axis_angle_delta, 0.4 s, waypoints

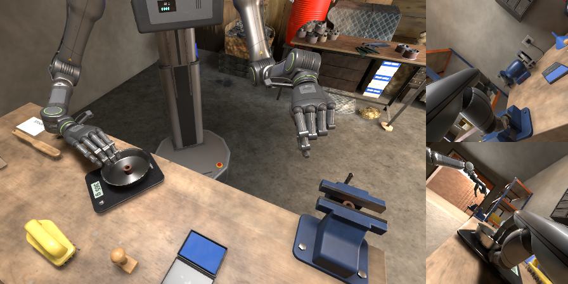R 541 -354 932, 54 45 -71, 53 48 70, 25, tips 18 35 148, 25 77 149, 4 77 149, -15 81 145, -33 80 130. L 811 144 1085, 61 -10 -79, -66 50 -56, 38, tips 18 -17 148, 18 -95 149, 7 -52 88, -11 -48 79, -25 -47 70. Camera 1081 -176 1463, -67 21 -71, 31 95 -1

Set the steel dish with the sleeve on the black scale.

right position: -0.1 -0.1 0.4; gripper: 2.5; thumb: 0.0 0.0 0.0; index: 0.0 0.0 0.0; middle: 0.0 0.0 0.0; ring: 0.0 -0.4 0.0; little: 0.0 0.0 0.0
left position: 0.0 0.0 0.0; rotation: -0.99 -0.09 0.10 0.1; thumb: 0.0 0.0 0.0; index: 0.0 0.1 0.0; middle: 0.0 -0.1 -0.1; ring: 0.0 0.0 0.0; little: 0.0 0.0 0.0
